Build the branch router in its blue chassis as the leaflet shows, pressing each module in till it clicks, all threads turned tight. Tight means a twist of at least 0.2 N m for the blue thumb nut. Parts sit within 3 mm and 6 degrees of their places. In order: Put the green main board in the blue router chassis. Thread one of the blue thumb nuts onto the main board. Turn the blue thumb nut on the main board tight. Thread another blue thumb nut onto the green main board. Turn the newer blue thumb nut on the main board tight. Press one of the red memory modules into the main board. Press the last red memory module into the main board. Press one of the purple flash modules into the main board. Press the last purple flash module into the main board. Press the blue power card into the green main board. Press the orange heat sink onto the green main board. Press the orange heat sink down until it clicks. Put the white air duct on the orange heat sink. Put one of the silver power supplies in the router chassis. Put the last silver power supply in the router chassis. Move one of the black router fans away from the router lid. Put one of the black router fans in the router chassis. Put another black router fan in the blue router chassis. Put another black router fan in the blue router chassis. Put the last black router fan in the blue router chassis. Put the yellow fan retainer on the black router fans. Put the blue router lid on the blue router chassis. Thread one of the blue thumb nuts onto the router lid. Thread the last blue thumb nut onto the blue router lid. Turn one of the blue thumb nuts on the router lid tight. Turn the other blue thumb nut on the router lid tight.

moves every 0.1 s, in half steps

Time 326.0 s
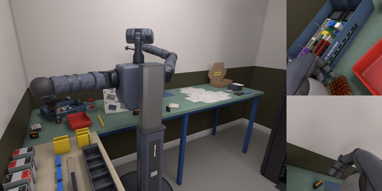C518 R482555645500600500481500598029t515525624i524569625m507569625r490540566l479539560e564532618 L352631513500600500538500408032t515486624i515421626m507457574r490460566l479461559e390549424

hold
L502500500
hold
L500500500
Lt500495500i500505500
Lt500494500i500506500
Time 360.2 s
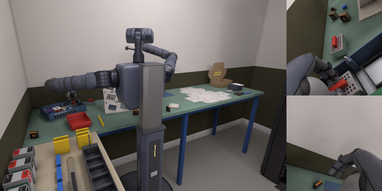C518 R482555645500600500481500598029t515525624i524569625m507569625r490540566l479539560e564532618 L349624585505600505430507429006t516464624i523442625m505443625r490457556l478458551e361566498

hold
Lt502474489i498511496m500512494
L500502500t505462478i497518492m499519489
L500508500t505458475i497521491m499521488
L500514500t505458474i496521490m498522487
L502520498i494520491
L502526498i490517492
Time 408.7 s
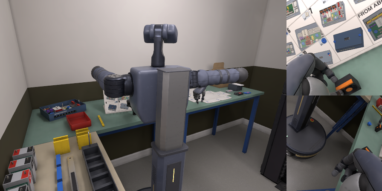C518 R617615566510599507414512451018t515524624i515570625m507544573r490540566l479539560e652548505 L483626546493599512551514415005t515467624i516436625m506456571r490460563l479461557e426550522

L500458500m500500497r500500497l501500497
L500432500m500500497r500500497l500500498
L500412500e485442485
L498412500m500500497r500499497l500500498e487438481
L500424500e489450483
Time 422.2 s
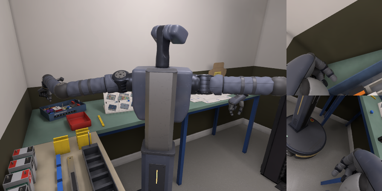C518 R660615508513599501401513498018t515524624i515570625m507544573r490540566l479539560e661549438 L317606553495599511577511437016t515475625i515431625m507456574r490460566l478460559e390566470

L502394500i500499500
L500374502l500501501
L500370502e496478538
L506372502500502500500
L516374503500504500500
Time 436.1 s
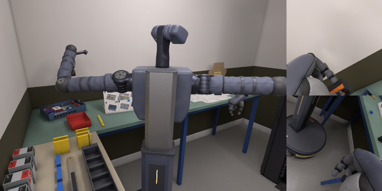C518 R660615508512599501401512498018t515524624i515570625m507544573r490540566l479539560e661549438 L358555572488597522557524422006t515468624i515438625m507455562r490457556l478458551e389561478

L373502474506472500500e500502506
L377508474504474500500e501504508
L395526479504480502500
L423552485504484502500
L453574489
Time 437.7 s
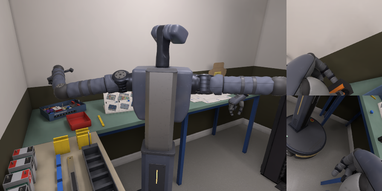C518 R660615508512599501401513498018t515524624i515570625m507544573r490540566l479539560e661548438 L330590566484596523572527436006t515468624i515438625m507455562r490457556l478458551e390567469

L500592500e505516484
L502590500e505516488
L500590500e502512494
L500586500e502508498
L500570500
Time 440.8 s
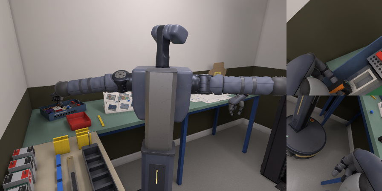C518 R660615508512599501401513498018t515524624i515570625m507544573r490540566l479539560e661549438 L330623566489599508573513433006t515468624i515438625m507455562r490457556l478458551e389565475

L500516500
L500512500
hold
hold
hold
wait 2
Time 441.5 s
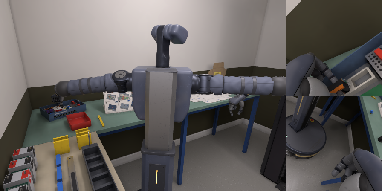C518 R660615508512599501401513498018t515524624i515570625m507544573r490540566l479539560e661549438 L330626566489599508573514433006t515468624i515438625m507455562r490457556l478458551e389565476

L502500500
hold
hold
R477500515500498502500i500499500 Lt500492498i501507499
R450502531498496504500t500505499i501495499r500500499l500500499 Lt500497499i500502499
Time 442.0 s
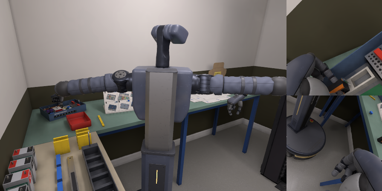C518 R656615510511599501401512497018t515524624i515570625m507544573r490540566l479539560e661549439 L330625566489599508573514433007t515468624i515437625m507455562r490457556l478458551e389565476

R421502547498494506500t499500500i500499500r499500500l500499500 Lt500501500i500499500
R400502558497494508500 Lt500502500i500498500
R390502563497494510500t500498501 Lt500503500i500498500
R388502565499494512500 L500494500
R388502565499492512500r501500500 L500472500t500502500m500500501
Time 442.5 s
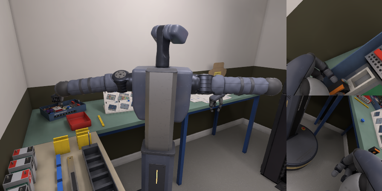C518 R628616525504600499401503490017t515524625i515569625m507544574r489540566l479539560e665553454 L330625566489599508573514433011t515472624i515435625m507455562r490457556l478458551e389565476

R388502565499492510500 L500448500m500501505r500500503l500500503e501508492
R390500565499492510500l500501500 L500442500m500502507r500502506l500501504
R390500565499492510500e491528602 L500450500m499501505r500504505l501502506
R390502565499494510500e483522605 L500472498r500502505l500501503
R388502565499494510500e475520607 Lm500500502r500499503
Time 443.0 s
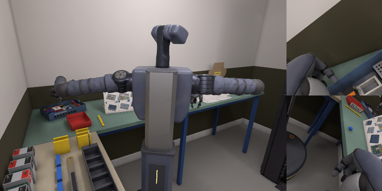C518 R598616543495600497402495483017t515524625i515569625m507544574r490540566l478539560e663561481 L330613566489599508573514433011t515472624i515434625m506457569r490460563l478460557e389566474

R388502565499492512500 Lm500500502r500499503l500500502
R388502565499492512500 Lm500500502r500500502
R390502565499494510500 Lm500500502
R392502563501494510500e442522594 Lm500500502r500501501
R398502557501494510500e438516586 Lm500500502l501501501
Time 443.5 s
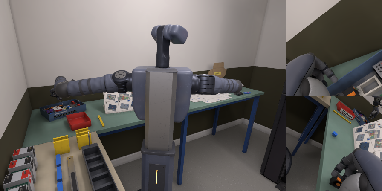C518 R567617559486599495404485477017t515524625i515569625m507544574r490540566l478539560e650568510 L330613566489599508573514433011t515472624i515434625m507457572r490460565l478460558e389566474

R408502552501494508500e439514574 Lm500500502
R431500540502496506500
R456500525502498506500 L500498500m500499502
R481500513
R496500504
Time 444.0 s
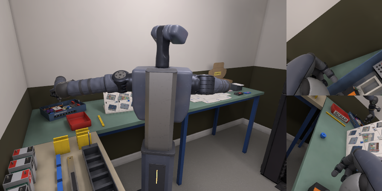C518 R554617567481598495405481474017t515524625i515569625m507544574r490540566l478539560e638571522 L330613566489599508573514433012t515472624i515434625m507456574r490460566l479461559e389566474

hold
hold
R502522500
R502546502
R502550502
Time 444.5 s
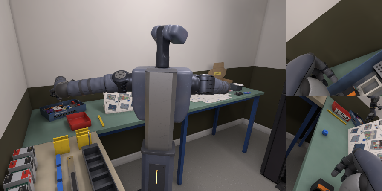C518 R554623567481598495405481474017t515524625i515569625m507544574r490540566l478539560e638573522 L330613566489599508573514433012t515472624i515434625m507456574r490460566l479461559e389566474

R502540500
R500524498
hold
hold
hold
Rt500506500i500495500
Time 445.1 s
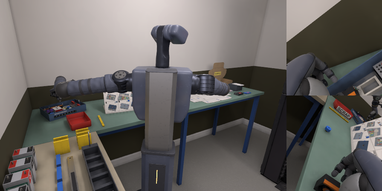C518 R554627567481598495405481474017t515524625i515569625m507544574r490540566l478539560e637576522 L330613566489599508573514433012t515472624i515434625m507456574r490460566l479461559e389566474

hold
Rt500506500i500495500
Rt500505500i501495500
Rt500505500i501495500
Rt500502499i500498499
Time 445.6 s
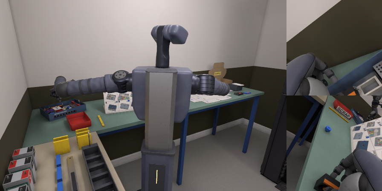C518 R554627567481598495405481474008t515531625i516563626m507544574r490540566l478539560e637576522 L330613566489599508573514433012t515472624i515434625m507456574r490460566l479461559e389566474

Rt500506498i500495498r500501499l500500499
Rt501510497i501491497m500500497r500500497l501500497
R500490500e500488504
R500470500t501510497i502491497m500500497r500500497
R500442500m500500497r500500497l501500498
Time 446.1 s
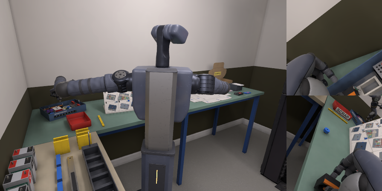C518 R554623567481598495405481474006t515532624i516562625m507544571r491540563l479539557e637574522 L330613566489599508573514433012t515472624i515434625m507456574r490460566l479461559e389565474

R500420500m500500497l500500498
R502412500i501491498m500500497r500500497l500500498
R502416500m500500497r499500497l500500498e503456508
R500432500
R500452500m500500497r500501497l500501498
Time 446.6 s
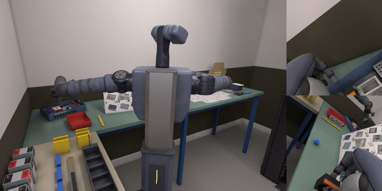C518 R554602567481598495405481474006t515532624i516562625m507544566r490540559l479540554e639564523 L330613566489599508573514433012t515472624i515434625m507456574r490460566l479461559e389566474

R500474498
R500488500m500500497l500501498
hold
R500500500m500501498r499501499l500501499
hold
R500486500 L500484500
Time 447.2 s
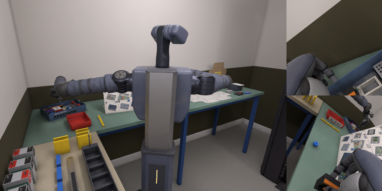C518 R554600567481598495405481474007t515532624i516562625m507545562r490541556l478541552e639563523 L330613566489599508573514433012t515472624i515434625m507456574r490460566l479461559e389566474

R500460500r500502499 L500456500
R500432498 L502420500
R502412498e498458506 L502388500
R502414500e493454508 L524386498498508500500e500496506
R500434500 L565406492496522500500e501508492
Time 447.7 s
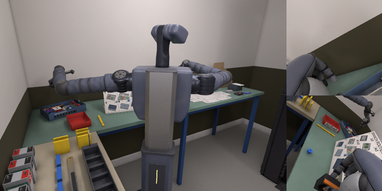C518 R554582567481598496405481474007t515532624i516562625m507545562r490543556l478542551e639555524 L332591566489599508571514431012t515472624i515434625m507456574r490460566l479461559e389564475

R500462500498500500500 L599440486494536500500e504522472
L623470486494544500500e506524462
L633492483492548499500e509528460
R500500498 L637500483492550497500e508522466
L637502485492550497500e508520474
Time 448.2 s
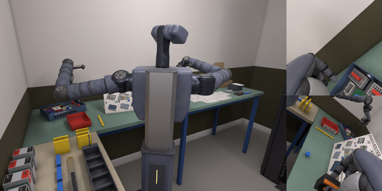C518 R554578567481598495405481474007t515532624i516562625m507545562r490543556l478542551e638552525 L363583563491599506540509409012t515472624i515434625m507456574r490460566l479461559e391570466

L637504485492550497500e505514480
L637504485492550495500e503506484
L637504485492548495500e502506494
L637502485494548496500e502504504
L637502485494550496500e497500508
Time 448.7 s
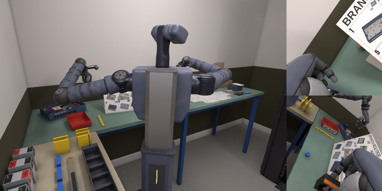C518 R554577567481598495405481474007t515532624i516562625m507545562r490543556l478542551e638552525 L399583559495600503497503400012t515472624i515434625m507456574r490460566l479461559e392573463

L637502485494550496500e495492516
L639502485494550494500e493488522
L631508485496548494500e494484526
L619520486496544496500e494484528
L591532490496532496500e497488522
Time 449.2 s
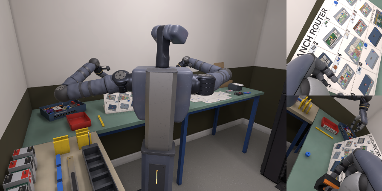C518 R554577567481598495405481474007t515532624i516562625m507545562r490543556l478542551e638553525 L434585555498600501455500411012t515472624i515434625m507456574r490460566l479461559e390569469

L555540494496518496500
L526532496498508496500
L510516497500504498500
hold
Rt502509498l500500499 L500500500
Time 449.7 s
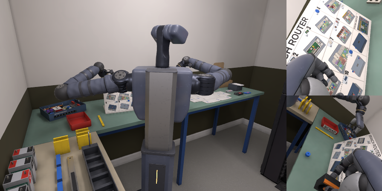C518 R554577567481598495405481474007t515532624i516562625m507545562r490543556l478542551e638553525 L441591554499600500447500415012t515472624i515434625m507456574r490460566l479461559e390569470

hold
B500500501
B500500506
B500500513
B500500520
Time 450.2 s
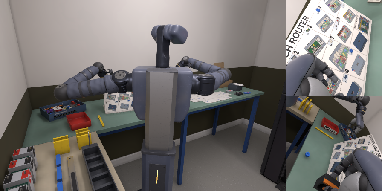C518 R552578568481598494406481473007t516531625i516562625m507545562r490543556l478542551e637553527 L440591553500600500448500415012t515472624i515434625m507456574r490460566l479461559e390569468

B500500526
R498500500 B500500532
L498500498 B500500538
R498500500 B500500544
B500500549
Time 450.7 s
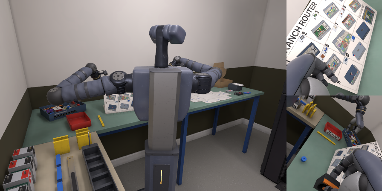C518 R537578570482598492410481461007t516531625i516562625m507545562r490543556l478542551e627553540 L428591541500600500459500409012t515472624i515434625m507456574r490460566l479461559e389569450

R498498500 B500500554
B500500559
B500500565
B500500569
L498500498 B500500572
